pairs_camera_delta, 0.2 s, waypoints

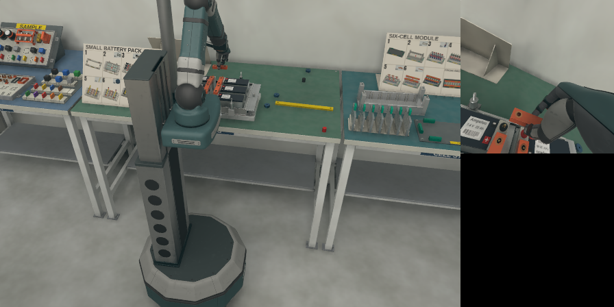R -46 -445 2039, -16 71 68, 46 -56 69, 9, tips 16 28 124, 16 61 125, 7 45 64. Base. Camera 1947, -1 -78 -63

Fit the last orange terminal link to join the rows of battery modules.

position x=-7 y=+9 z=+6 rotation rx=+1.4 ry=-0.4 rz=-0.7 grip=-9 thumb thumb_x=+0 thumb_y=+7 thumb_z=-2 index index_x=+1 index_y=-6 index_z=-1 middle middle_x=+0 middle_y=+0 middle_z=+0 | base forward=+0 left=+0 turn_left=+0.0
